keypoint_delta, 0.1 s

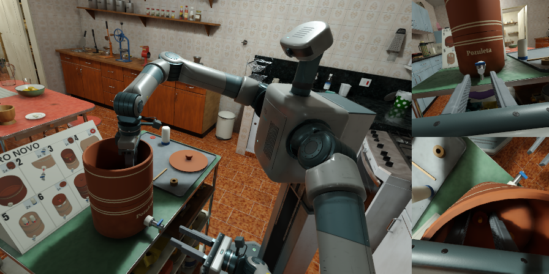R -208 511 650, 0 100 1, 8 1 -100, 44. L -24 643 511, -91 -1 42, 42 0 91, 44. Base. Camera 1543, 5 46 89, 99 -10 0

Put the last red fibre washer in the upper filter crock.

R500478501500500499500500499 L500500500 B500500500
